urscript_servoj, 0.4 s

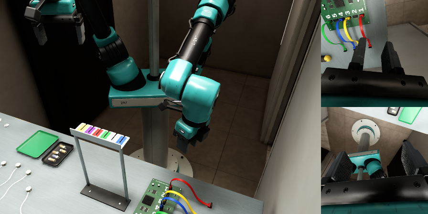R joints -19 13 86 -19 88 21, 537 -266 479, 0 0 -100, 0 -100 0, 94. L joints -19 45 80 -11 65 69, 682 76 204, -10 -13 -99, -69 73 -3, 32. Camera 1226 -31 744, -80 4 -59, 5 100 0
servoj([-0.3263, 0.2323, 1.4993, -0.3317, 1.5289, 0.3601]) # right
rq_move(0) # right
servoj([-0.3385, 0.7913, 1.3896, -0.1956, 1.1350, 1.2093]) # left
rq_move(169) # left

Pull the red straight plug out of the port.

servoj([-0.3377, 0.9225, 1.3640, -0.1403, 1.0106, 1.4598]) # left
